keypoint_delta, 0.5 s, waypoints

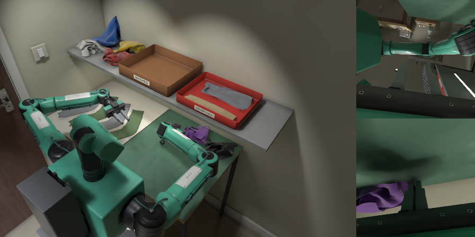R 67 1162 1214, 54 60 59, -74 0 68, 2. L -256 959 1076, 66 21 -72, 73 1 68, 29. Base. Camera 1960, 2 66 75, 100 -3 0

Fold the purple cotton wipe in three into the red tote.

R484486487496501502503501496 B500500500
